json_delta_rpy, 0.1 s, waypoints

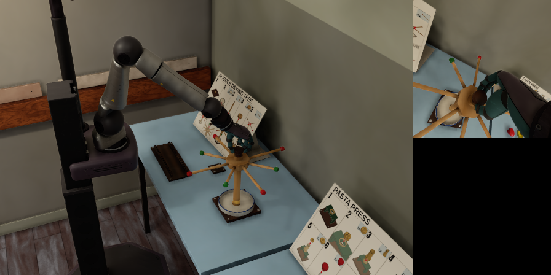R 521 -198 1055, 0 0 -100, 100 -10 0, 31, tips 12 23 124, 24 68 125, 6 69 125, -10 43 56, -22 42 51. Base. Camera -45 -1614 2115, 25 80 -55, 95 -30 0

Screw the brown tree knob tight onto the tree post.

{"arm": {"position": {"x": 0.0, "y": 0.6, "z": -0.4}, "rotation": {"roll": 0.0, "pitch": 0.0, "yaw": -6.9}, "grip": 0.16, "thumb": {"thumb_x": 12.3, "thumb_y": 41.0, "thumb_z": -18.1}, "index": {"index_x": -3.5, "index_y": -20.2, "index_z": -7.0}, "middle": {"middle_x": -0.7, "middle_y": -19.8, "middle_z": -9.0}, "ring": {"ring_x": 0.0, "ring_y": 0.0, "ring_z": 0.9}, "little": {"little_x": 0.4, "little_y": 0.0, "little_z": 0.0}}, "base": {"forward": -0.6, "left": -0.7, "turn_left": 0.0}}
